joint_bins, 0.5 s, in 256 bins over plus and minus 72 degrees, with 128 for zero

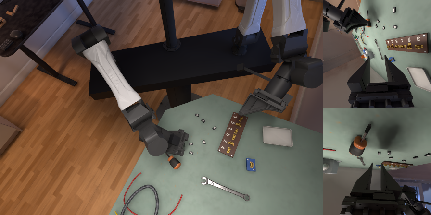R joints 26 30 99 13 62 -29, 481 -27 59, 30 66 -69, -91 42 1, 23. L joints -6 -6 136 5 50 50, 400 198 144, 60 -59 -54, -29 47 -84, 41. Camera 610 -7 738, -41 -10 -90, 10 98 -16

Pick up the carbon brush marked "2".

130 137 125 124 127 128 78 130 137 126 118 126 139 139
